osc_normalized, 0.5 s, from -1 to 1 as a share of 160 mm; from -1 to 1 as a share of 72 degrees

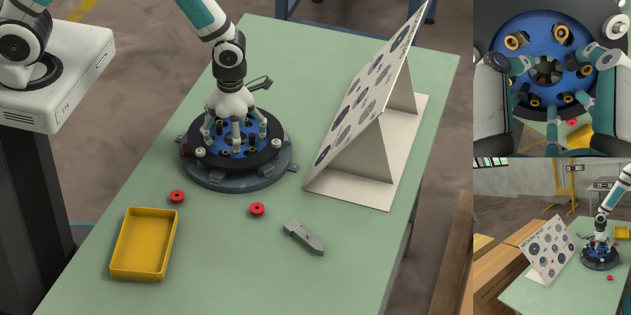R 489 124 876, 0 0 -100, -12 -99 0, 83, tips 0 -52 147, 61 -20 147, 29 39 147, -28 39 147, -60 -19 146. Base. Camera 963 -1196 2108, -24 69 -68, 95 31 -2

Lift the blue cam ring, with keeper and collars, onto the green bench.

[0.000, 0.006, -0.008, 0.000, 0.000, 0.000, 0.27, 0.000, 0.067, -0.018, -0.094, 0.036, -0.012, -0.071, -0.089, -0.031, 0.064, -0.089, -0.031, 0.099, 0.029, -0.012, 0.000, 0.000, 0.000]
